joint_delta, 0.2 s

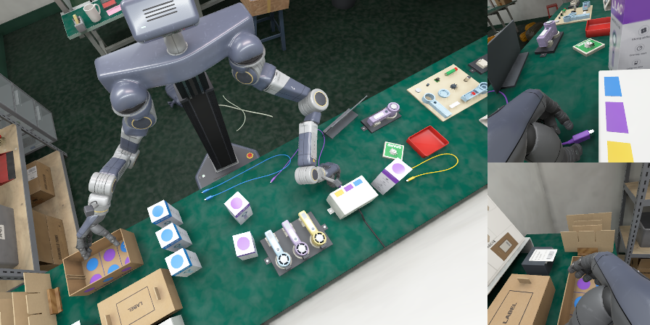R joints 94 38 -61 119 11 -84 90, 427 -518 247, 71 -2 -71, -3 -100 0, 93, tips 15 -7 124, 21 101 125, 3 100 125, -13 101 122, -27 98 106. L joints 49 56 -92 76 21 -105 159, 500 397 30, 34 23 -91, 54 -84 0, 12, tips 15 -28 124, 15 -65 125, 6 -44 75, -10 -40 66, -21 -39 60. Torso joints 601. Base. Camera 766 -14 1111, -44 7 -90, 39 91 -12

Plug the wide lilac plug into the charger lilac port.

R501499499500499501499501t500500500i500500500m500500500l500503499 L492494496472496524502501t500500500i500500500m500500500r500500500l500500500 B500500500
